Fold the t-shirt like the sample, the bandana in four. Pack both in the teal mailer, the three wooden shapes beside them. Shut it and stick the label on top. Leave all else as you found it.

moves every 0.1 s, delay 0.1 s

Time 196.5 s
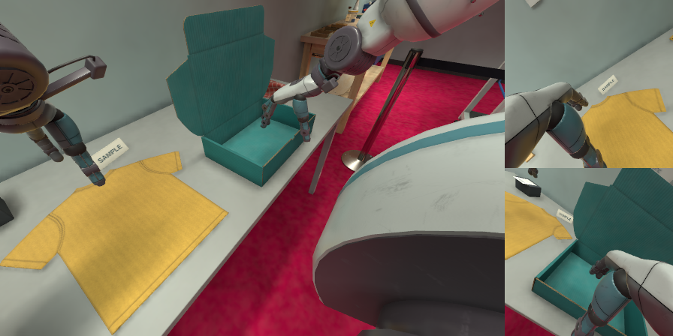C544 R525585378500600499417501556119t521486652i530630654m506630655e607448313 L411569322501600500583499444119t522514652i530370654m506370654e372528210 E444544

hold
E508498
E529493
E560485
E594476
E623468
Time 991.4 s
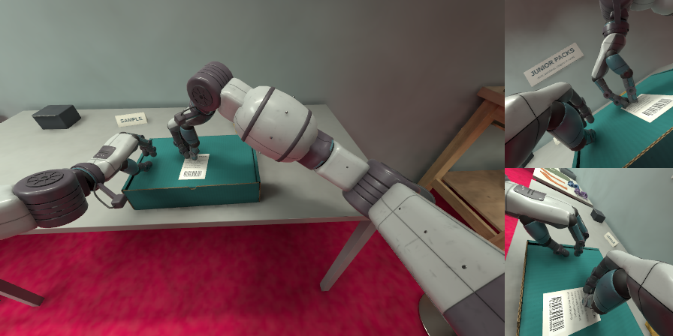C542 R450595371501600498418502557003t522547653i529570655m506571655e571584323 L421595364508576564491565424013t521458652i530425654m506425655e332547231 E495542

R500506503 L499506501
R501499502i500504501 L499500501t499516503
R503489502t500499500 L498493501t499520503i500497501m500497500
R509477502t500495500i501506500m500504500 L495485500t499519502
R516469500t500499500i501498499m500499499 L491478498i500497500
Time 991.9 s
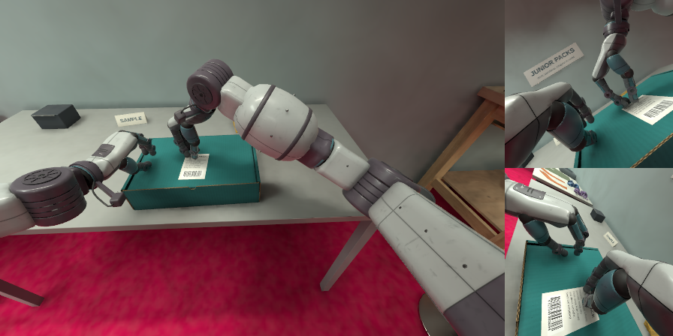C542 R451592371502600498418503558006t521546653i529574656m506572656e572582323 L421592363508577564491564424024t522468655i530423655m506423655e332545229 E495542

R525471500t500497500i500500499m500502499 L487476496t499505500i500496500m500496500
R531477500t500499500i500498499m500500499 L484478495t500490499i500498500m500498500
R535482501t500496500i500503499m500504500 L481482494t501491499i500495500m500495500
R536484501t500499500i500500499m500501500 L479483495t501491499i500498500m500498500
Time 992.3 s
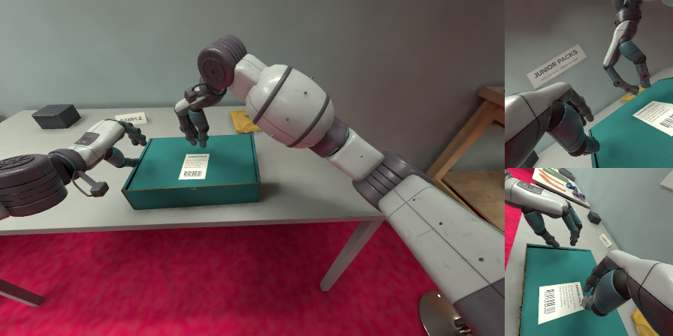C542 R460582372502600499418502558009t521543653i530573655m506573655e577578324 L416584362508577563491564424036t520476655i530420655m506420655e331543224 E495542

R536485501500501500500t500496500i500503500m500503500e530492495 L477484494t501499499i500495500m500495500
R536486500501501501500t500499500i500501500m500501500 L476486493t500498499i500499500m500499500
R538487500501502501500t500495500i500505500m500504500 L476486493500501500500t500503500i500496500m500496500
R538489499501503502500t500499500i500501500m500501500 L476487493500502500500t500501500i500499500m500499500
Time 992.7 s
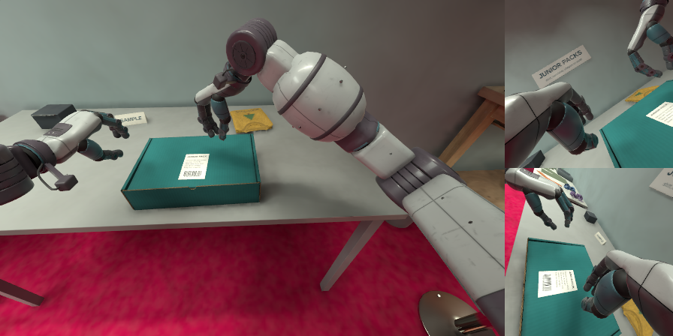C542 R475576372501600500419501558015t521540653i530576654m506576655e590576321 L407577359508577563491564424032t521468653i530416655m506416655e329540214 E495542

R538489500502503502500t500496500i500504500m500504500 L475488494500503500500t500504500i500496500m500496500
R538490499502503502500t500499500i500501500m500501500 L475490494500503500500t500501500i499500500m500499500
R538490499502503502500t500496500i500504500m500504500 L474490494500503500500t500504500i500497500m500497500
R538491498501502503500t500499500i500501500m500501500 L475490493500503500500t500501500i500499500m500499500
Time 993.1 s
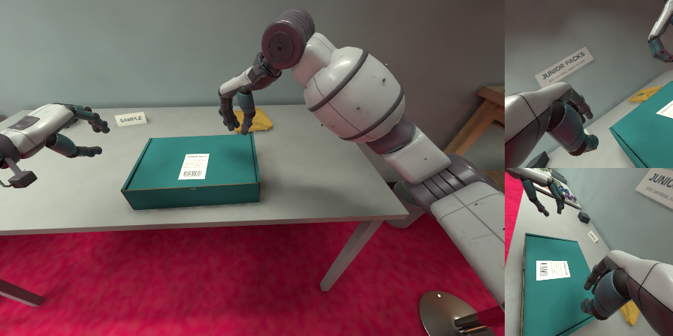C542 R493570372497600503422496562022t521537653i530579654m505579655e606576314 L396572356511577563488564424038t521471653i530413655m506413655e329538202 E495542

R539492498501502502500t500496500i500504500m500504500 L474490493500503500500t500504500i500496500m500496500
R539493498501503502500t500499500i500501500m500501500 L474492493500503500500t501500500i500499500m500499500
R539494498502503502500t500496500i500504500m500504500 L473493493500503500500t500503500i500497500m500497500
R538495498502503502500t501499500i500501500m500501500e534497477 L473494493500503500500t500501500i500499500m500500499
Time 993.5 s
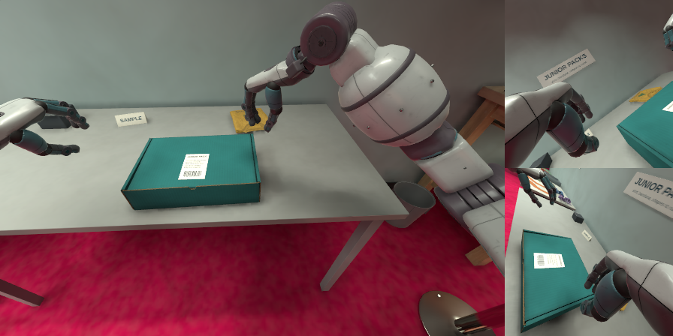C542 R509567371494600506424491565028t521534653i530582654m505582655e619577306 L385568353513577563484564425043t521473653i530410655m506410655e329537193 E495542

R537497498501502502500t501496500i500504500m500504500 L474495494500503499500t500504500i500496500m500496500e501497485
R535497498501502502500t501500500i500500501m501500500 L476497494499503499500t500500499i500501500m500501500
R529499498501502502500t500496500i500503500m500503500 L479498495499502500500t500503500i500498500m500497500
R523500499501502501500t500494500i500506500m500506500 L484499496500502500500t500505500i500495500m500495500
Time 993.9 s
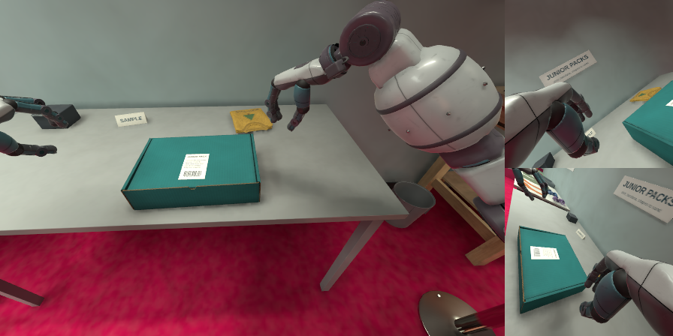C542 R523565370491599509427487567033t522531653i530585655m506585655e631576297 L375566351517577562482564425047t521475653i530409655m506408655e330535188 E495542

R513501499t500490500i500509500m500509500 L491499498t500509500i500491500m500491500
R505500500t500489500i500511500m500511500 L496500500500500500500t500511500i500489500m500489500
R500500500500500500500t500489500i500511500m500511500 Lt500512500i500489500m500489500
Rt500489500i500511500m500511500 Lt500512500i500489500m500489500
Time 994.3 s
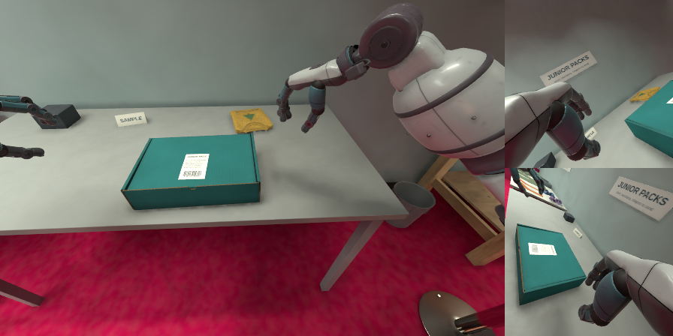C542 R528565370490599510428486568050t521523653i530593655m506593655e634576295 L371565350517577562481564426063t521483653i530400655m506400655e330534187 E495542

Rt500488500i500511500m500511500 Lt500510500i500490500m500490500
Rt500488500i500511500m500511500 L500500499
Rt500490500i500509500m500510500
hold
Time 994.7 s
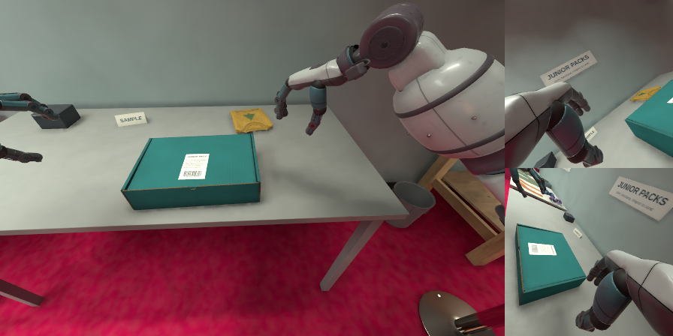C542 R528565370490599510428486568078t521509654i530607655m506607655e634576295 L371565350517577562481564426088t521496653i530388655m506388655e330534187 E495542

hold
hold
hold
hold
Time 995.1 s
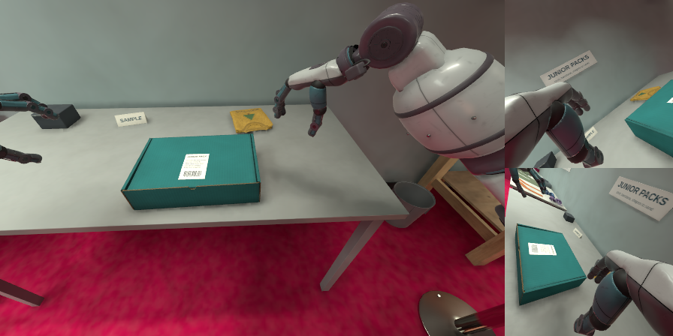C542 R528565370490599510428486568090t521503653i530613655m506613655e634576295 L371565350517577562481564426090t521497653i530387655m506387654e330534187 E495542

hold
hold
hold
hold
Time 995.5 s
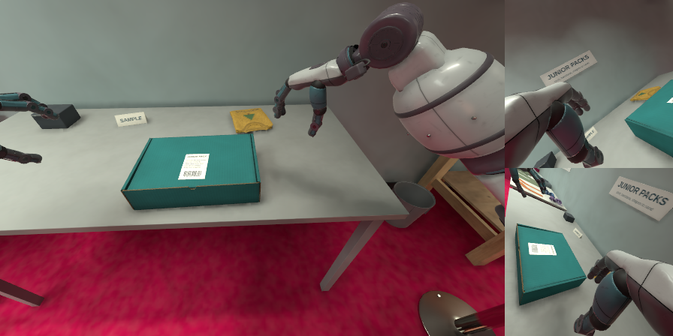C542 R528565370490599510428486568090t521503653i530613655m506614655e634576295 L371565350517577562481564426090t521497653i530387655m506387654e330534187 E495542

hold
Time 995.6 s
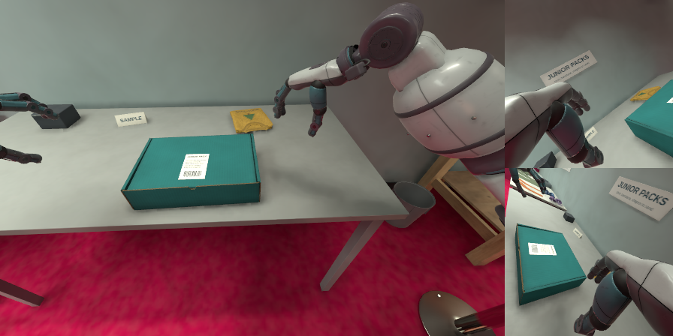C542 R528565370490599510428486568090t521503653i530613655m506614655e634576295 L371565350517577562481564426090t521497653i530387655m506387654e330534187 E495542

hold
hold
hold
hold
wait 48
done
